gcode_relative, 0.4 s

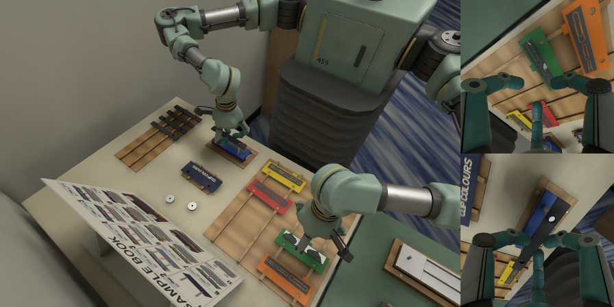R 367 -181 72, -11 0 -99, -99 -4 11, 20, tips 0 -20 133, 14 10 131, -14 10 131. L 487 190 71, -7 -1 -100, 100 3 -7, 44, tips 0 30 133, 26 -15 133, -26 -15 133. Base. Camera 820 204 708, -49 -41 -77, -65 76 1

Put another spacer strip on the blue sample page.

T1 G91 G1 X0.1 Y0.5 Z0.1 A0.0 B0.0 C0.0 S5.1
T2 G91 G1 X2.5 Y7.0 Z-12.8 A0.2 B0.0 C0.0 S44.7
